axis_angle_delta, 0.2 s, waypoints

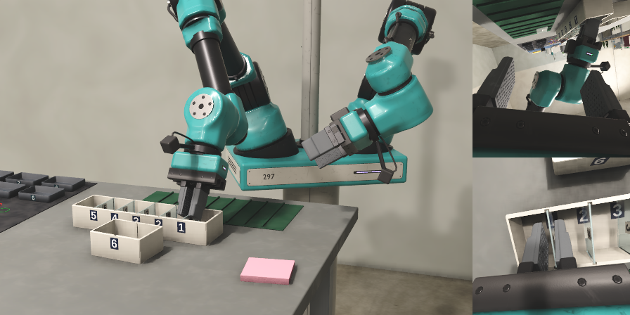R 767 -440 46, 42 -27 -86, -53 -85 1, 13. L 721 -194 132, -20 -84 -51, 82 -43 38, 84. Camera 1993 -559 445, -96 16 -24, 17 99 0

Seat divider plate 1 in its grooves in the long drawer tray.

right position: 0.0 0.0 0.5; gripper: 2.2
